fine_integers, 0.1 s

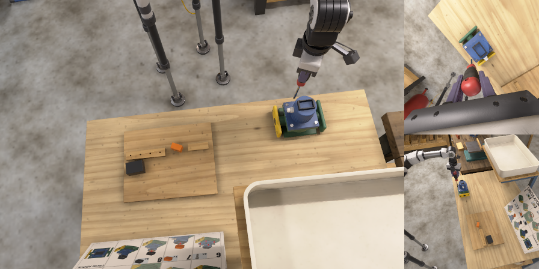R 768 126 246, 0 0 -100, 69 -73 0, 33. Base. Camera 1072 -254 995, -34 6 -94, 43 90 -9
76824,12602,24570,-29145,-11636,-39,3321,0,0,0

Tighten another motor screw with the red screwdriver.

77236,14532,24720,-25920,-17769,-71,2365,5,1,0
